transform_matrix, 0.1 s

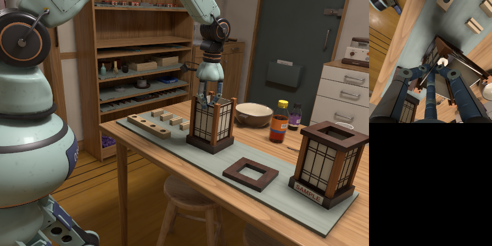R 499 153 180, -3 -1 -100, 83 56 -4, 1, tips 0 -9 147, 5 5 147, -7 5 147. Base. Camera 156 -765 510, 26 89 -38, 96 -26 6
matrix: -0.559 0.828 -0.034 0.499 0.829 0.559 -0.014 0.153 0.008 -0.036 -0.999 0.180; gripper: 0.001; thumb: 0.000 -0.009 0.147; index: 0.005 0.005 0.147; middle: -0.007 0.005 0.147
base: 0.000 0.000 0.000

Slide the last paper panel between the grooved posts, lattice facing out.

matrix: -0.559 0.828 -0.036 0.498 0.829 0.559 -0.014 0.153 0.009 -0.037 -0.999 0.178; gripper: 0.004; thumb: 0.000 -0.012 0.148; index: 0.008 0.007 0.147; middle: -0.010 0.007 0.147
